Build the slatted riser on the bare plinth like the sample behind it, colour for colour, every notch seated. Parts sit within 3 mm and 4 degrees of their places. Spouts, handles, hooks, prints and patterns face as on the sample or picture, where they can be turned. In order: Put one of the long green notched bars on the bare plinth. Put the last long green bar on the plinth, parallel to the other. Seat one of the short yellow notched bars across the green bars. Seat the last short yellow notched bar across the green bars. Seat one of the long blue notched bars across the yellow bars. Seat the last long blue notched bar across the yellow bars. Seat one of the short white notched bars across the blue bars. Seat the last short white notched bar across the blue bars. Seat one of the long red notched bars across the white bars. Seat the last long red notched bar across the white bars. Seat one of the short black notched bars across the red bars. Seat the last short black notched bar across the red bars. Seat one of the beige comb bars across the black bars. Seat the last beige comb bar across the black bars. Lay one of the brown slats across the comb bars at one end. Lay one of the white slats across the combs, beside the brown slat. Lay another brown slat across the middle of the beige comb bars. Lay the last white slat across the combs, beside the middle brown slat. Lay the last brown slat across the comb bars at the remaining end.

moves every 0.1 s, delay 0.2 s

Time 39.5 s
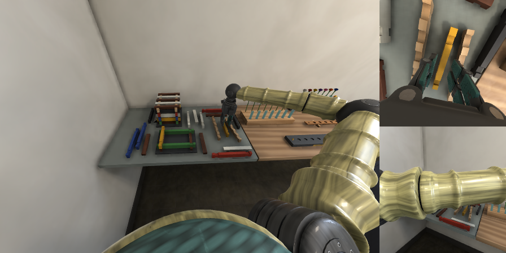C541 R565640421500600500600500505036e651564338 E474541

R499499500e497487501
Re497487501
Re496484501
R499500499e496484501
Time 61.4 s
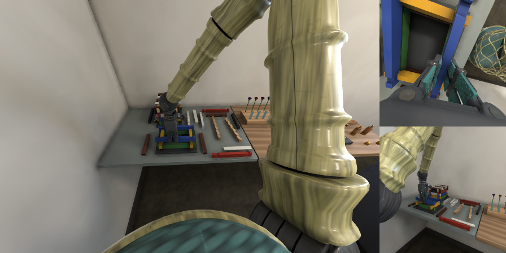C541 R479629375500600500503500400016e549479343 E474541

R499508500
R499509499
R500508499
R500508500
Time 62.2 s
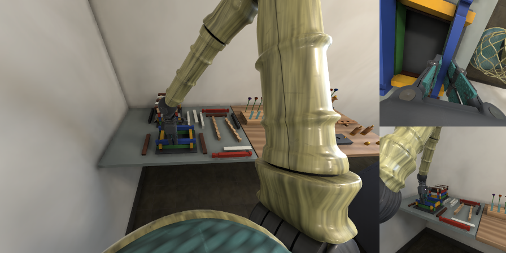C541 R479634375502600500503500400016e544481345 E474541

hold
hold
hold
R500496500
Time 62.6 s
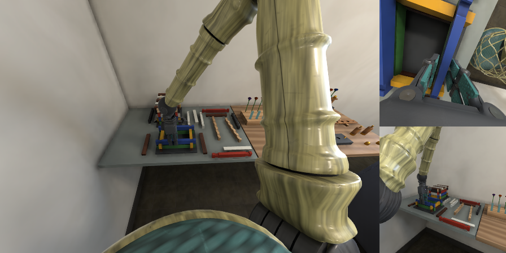C541 R479635375503600500503500400028e544481345 E474541

R500485501
R501473505500497500500e519491490
R504467512500491501500e530494493
R506467519500485501510
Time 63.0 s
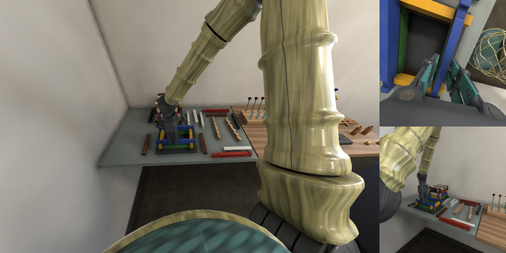C541 R480628376503600500505500400028e548479343 E474541

R507472525500482500500
R508476527500482500500
R508479529500482500500
R509481531500481500500
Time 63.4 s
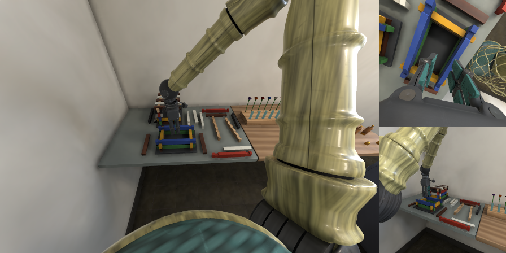C541 R483616385502600501529500404038e564481344 E474541

R509484531500481500500e523514509
R510485532500482500500e520514509
R509486532500482500500e518515510
R510489533500482500500
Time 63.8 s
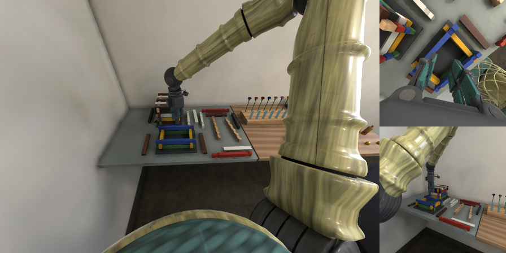C541 R487608399501600501554500416038e575487348 E474541

R511492535500482500500
R510493535500481500500
R510495534500481500500
R510497535501482500500
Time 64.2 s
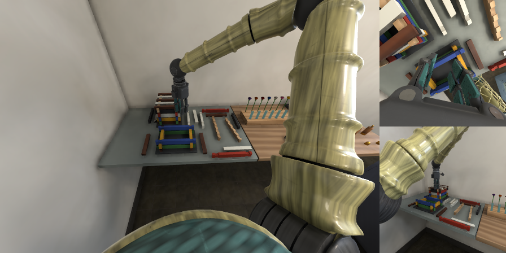C541 R491604414501600500575500434038e582495353 E474541

R510501535501482500500
R510504534500482500500e502518513
R510508534500482500500
R510512532500482500500
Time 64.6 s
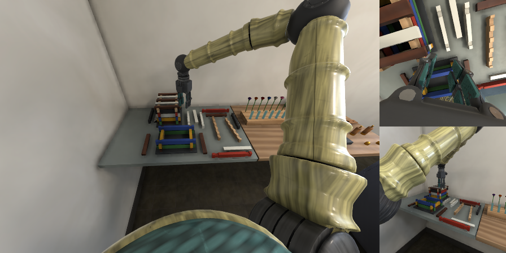C541 R496604429500600500591500457038e585504359 E474541

R509518529500482500500
R508524525500482500500
R505529520501481500500
R503534514501483500500
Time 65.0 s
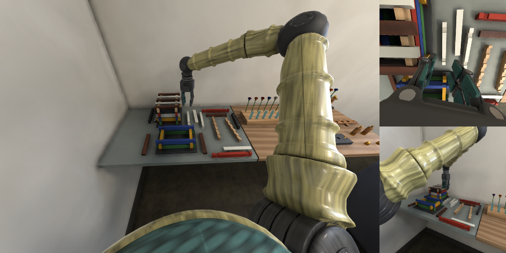C541 R500612442500600499599500484038e584514366 E474541

R502541507500488500500e496520511
R501546502500492500500e495520511
R500541500e496517509
R499531499e496513507
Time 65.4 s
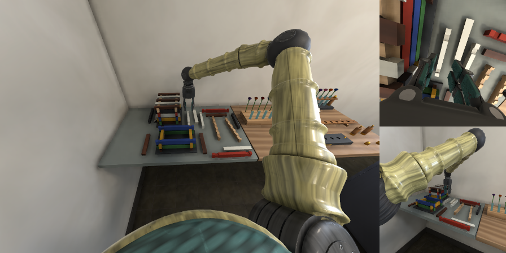C541 R502629446500600499600500504038e583524372 E474541

R499520499e497508504
R500512499e499504502
hold
R500501499
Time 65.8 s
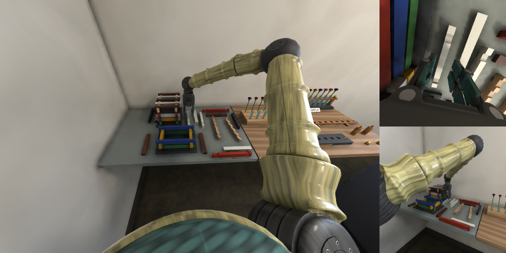C541 R502640446500600500600500504038e581528374 E474541

hold
hold
R498510501500499500500
R496520502
R497522501
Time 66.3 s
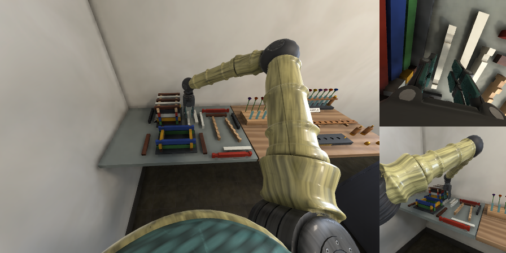C541 R501640446500600500600500504038e581529374 E474541

R498516501501500500471
R500508500
R500502499
hold
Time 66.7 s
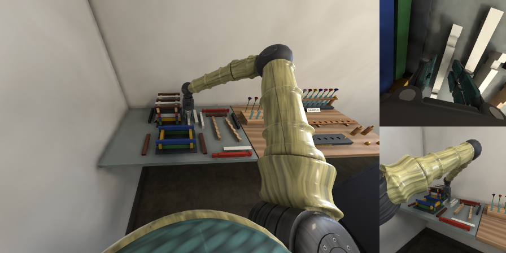C541 R500649447500600500600500505032e579533376 E474541

hold
hold
hold
R499486500
R499470499
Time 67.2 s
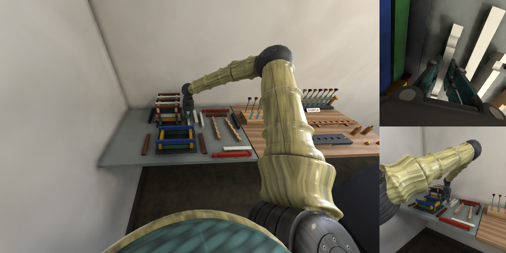C541 R501649447500600500600500505015e579533376 E474541

R499454498e507479489
R498446496e506475487
R494443492499500500500e506475487
R490445487e504475487
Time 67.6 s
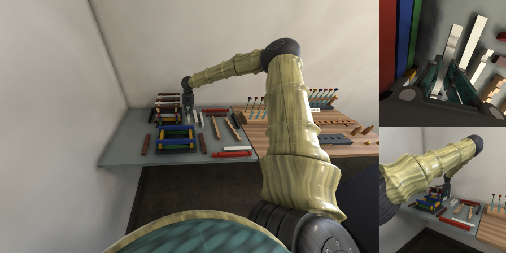C541 R500631446500600501600500505015e582524372 E474541

R486450480e501474486
R481454473
R475461466
R472469461500501500500
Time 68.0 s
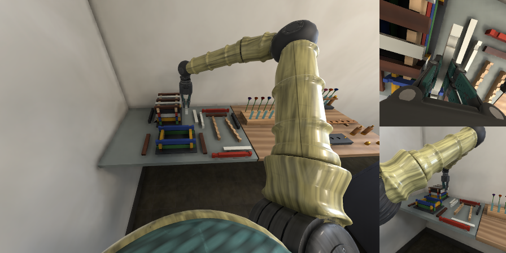C541 R495610438500600500600500505015e583513366 E474541

R470480457
R468489454e487480491
R467498453e482482493
R467505454e481487495
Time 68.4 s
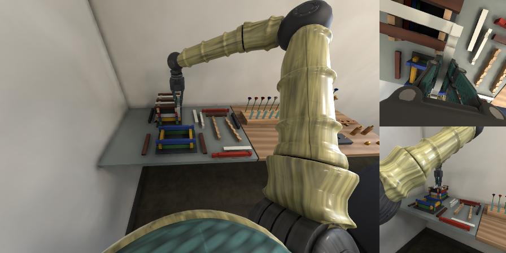C541 R482601420500600501600500504015e579504361 E474541

R468514455e478491498
R469521457
R471529460
R475534465
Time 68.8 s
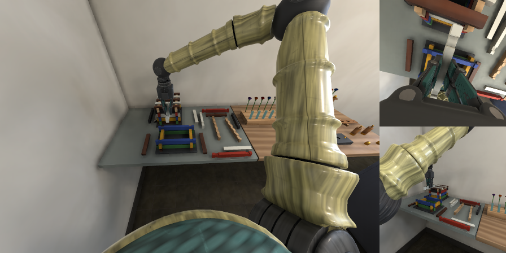C541 R468606401500600500600500504015e570499360 E474541

R483536475
R490533485e481507507
R495526493
R498515498
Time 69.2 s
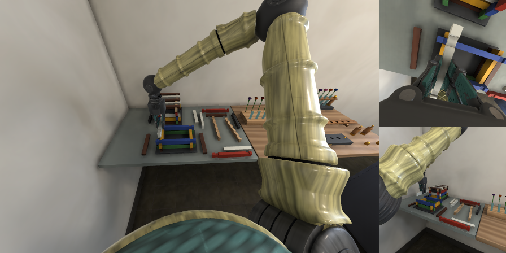C541 R460621389500600500600500504015e560501363 E474541

R499507499500501500500
hold
R500499500500500500500
hold
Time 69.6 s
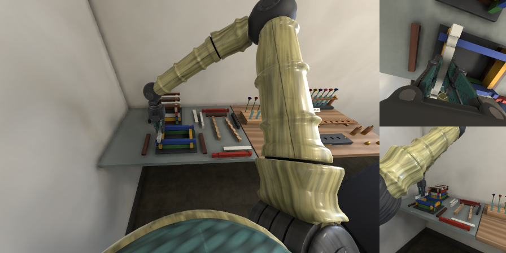C541 R459625389500600500600500503015e558502364 E474541

R500500500
R499503500
R499507501
R500509501
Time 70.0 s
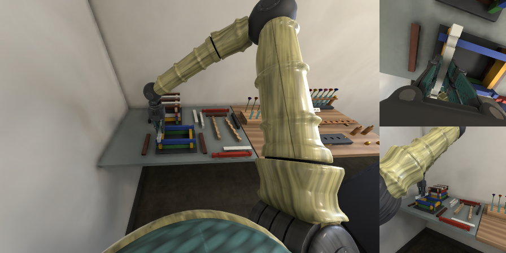C541 R459625389500600500600500503015e558503364 E474541

R500510500
R500509500
R499508500
hold
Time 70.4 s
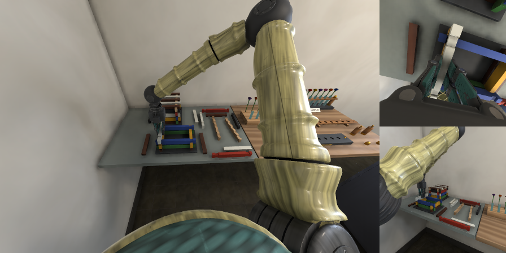C541 R459629389500600500600500503015e557505366 E474541

R500501499
hold
hold
R500502500500500500512
hold
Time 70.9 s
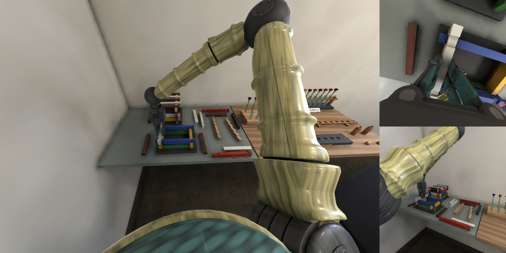C541 R459630389500600500600500503015e556505366 E474541

hold
R500499499
R501492500
R503481502e507491494
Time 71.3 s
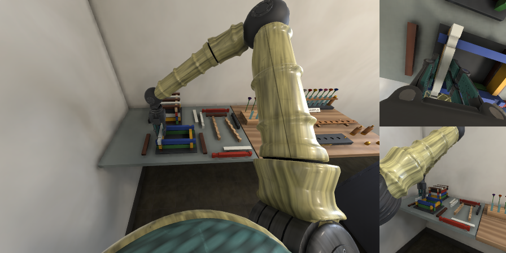C541 R459631389500600500600500503028e556505366 E474541

R509471507500500500510e516489491
R519466515e527491491
R528469523e534496492
R535477529e536501495
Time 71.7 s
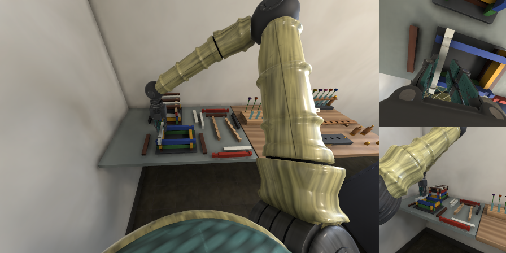C541 R464620393500600500600500503037e564502363 E474541

R538487531e535506497
R538493532e532509498
R539498533e530511499
R540503533e528512500
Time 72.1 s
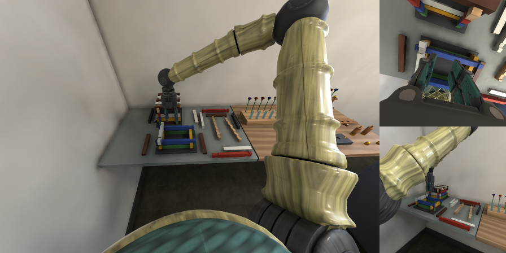C541 R480613406499600500600501503038e579504361 E474541

R540507533
R539510532
R538512532
R538514531
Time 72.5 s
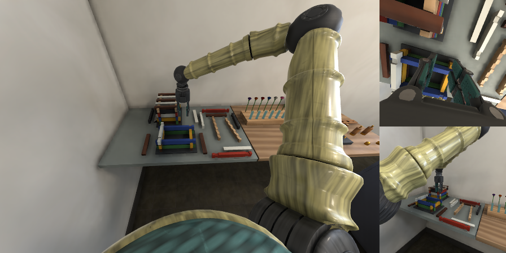C541 R497616420499600499600501503038e591510361 E474541

R537517530e516515502
R536520530
R534524529
R533529526
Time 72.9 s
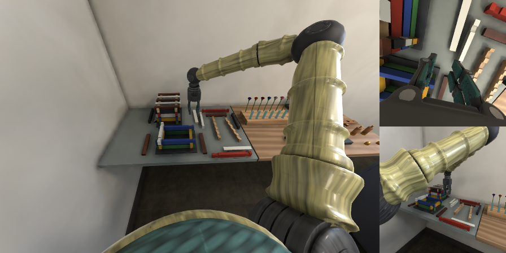C541 R513623433499600499600501503038e599518362 E474541

R526530521
R518528515
R508522508
R503514502
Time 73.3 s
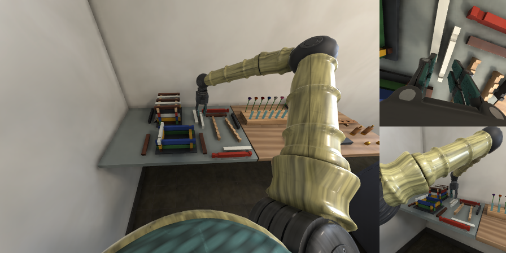C541 R525636443500600499600500503038e602527365 E474541

R500507500
hold
hold
hold
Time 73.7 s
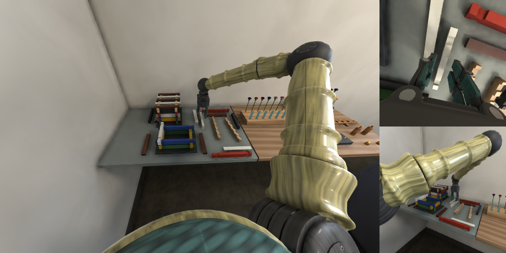C541 R526640444500600500600500503038e602529366 E474541

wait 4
R500507499
R500515499e495502503
R500517499500499500500e495504504
R499512500500499500471
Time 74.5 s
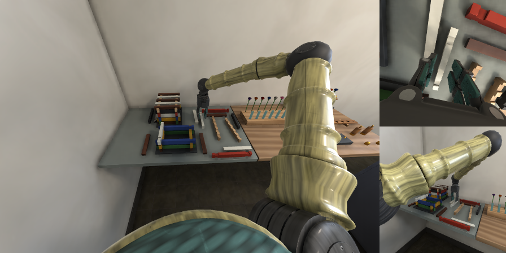C541 R526642443500600500600500503038e601530367 E474541

R500507499
hold
hold
hold
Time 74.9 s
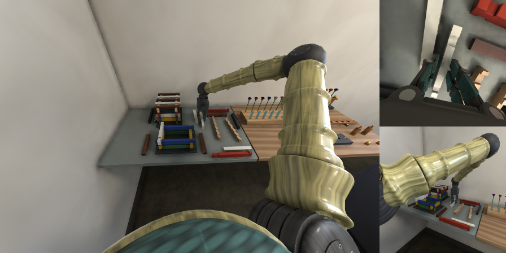C541 R526647443500600500600500504015e600531368 E474541

hold
hold
R500487500
R499473498
R495462488
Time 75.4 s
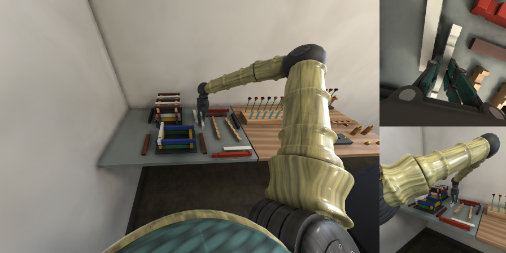C541 R526645443500600500600500504016e601530367 E474541

R490459477
R486463467
R483469460e506476484
R482476456
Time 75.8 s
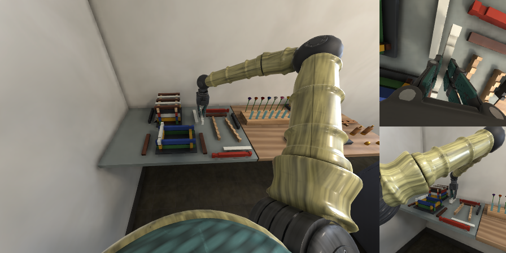C541 R523629435500600500600500504016e605522361 E474541

R480479453
R479483451
R480487451
R479493451
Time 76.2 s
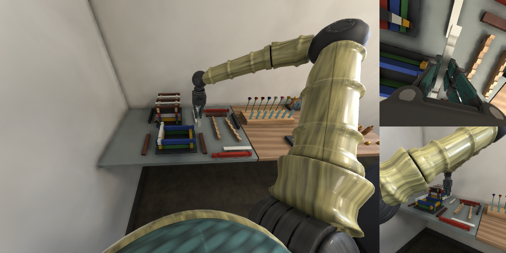C541 R514620415500600501600500504016e607514355 E474541

R479497451e493484493
R483504459
R487509469
R492511481
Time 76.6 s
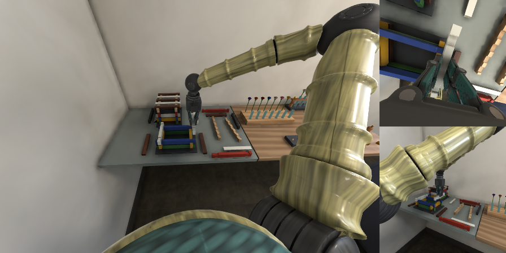C541 R507619396500600500600500504016e605507352 E474541

R497510492500501500500
R499506498
hold
hold
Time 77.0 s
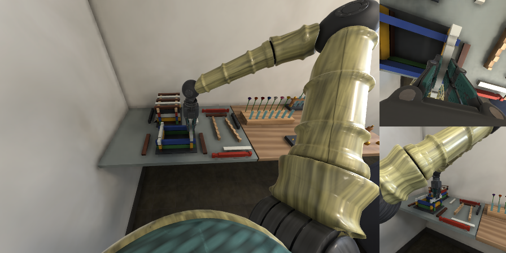C541 R504623390500600500600500503016e603507353 E474541

R500502499
R500506499
R499509500
R499509500
R500509500
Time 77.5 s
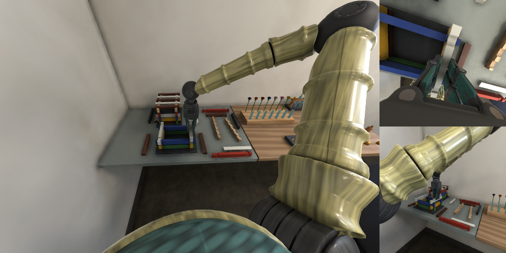C541 R504625390500600500600500503016e602508354 E474541

R500508499
hold
hold
R499502500500500500512
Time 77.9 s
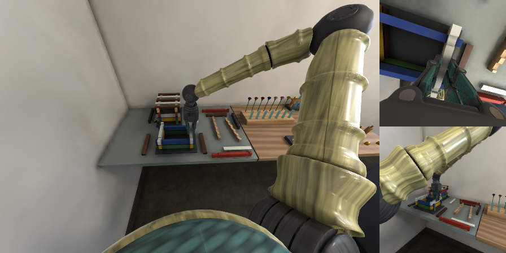C541 R504628390500600500600500503016e601509355 E474541

hold
R500501500
R500499499
R500497500
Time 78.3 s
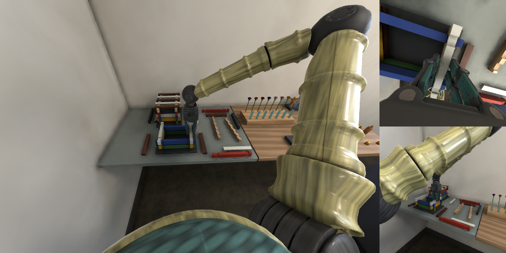C541 R504629390500600500600500503028e601509355 E474541

R503488505500502500500
R507479512500505500510
R513478521500511500500
R517483529500517500500
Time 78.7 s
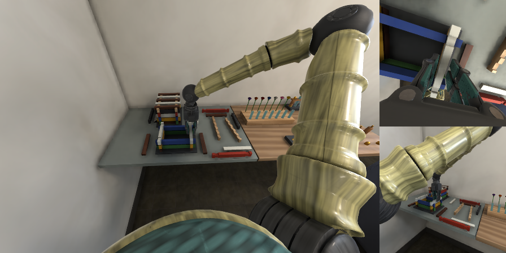C541 R505625392500600500600500501028e604508353 E474541

R520490535500519500500e506498495
R521495536500519500500
R521498536500519499500
R521500536500519499500
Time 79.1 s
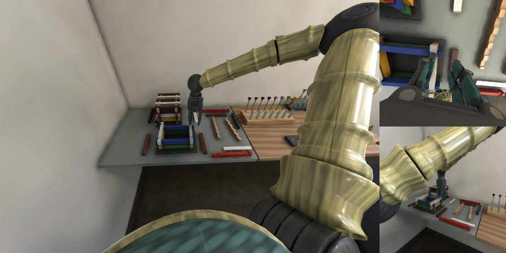C541 R513619405500600500597500477038e607508351 E474541

R521502537501519500500
R521503536501520500500
R521504535500519500500
R520505536500519499500e493504506
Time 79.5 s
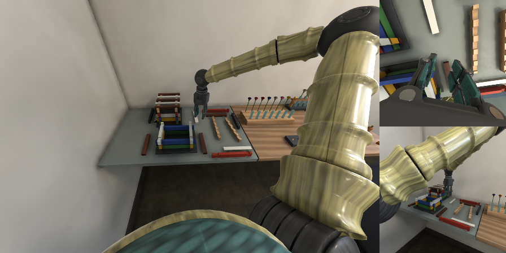C541 R523619421500600500587500450038e608511353 E474541

R520507535501519499500e491504507
R520507535501519500500e492505508
R521507535501519500500
R521509535501519499500
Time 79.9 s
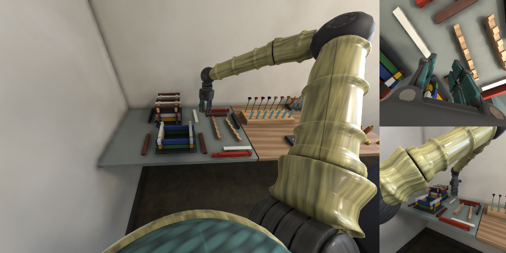C541 R532622436500600499569500427038e605513356 E474541

R520511534500519499500
R519511534500519500500
R520512534501519500500
R520513534501519500500
